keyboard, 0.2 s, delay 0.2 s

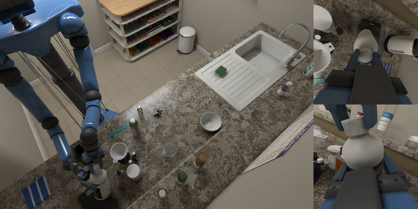R -363 1048 138, 91 -2 -42, -38 -48 -79, 89. L -363 963 188, -4 87 -50, -73 -37 -58, 41. Base. Camera 1215, -4 86 52, 100 4 0

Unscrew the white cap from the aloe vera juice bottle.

R> x6 L> w1 i1 q20 j11 x5
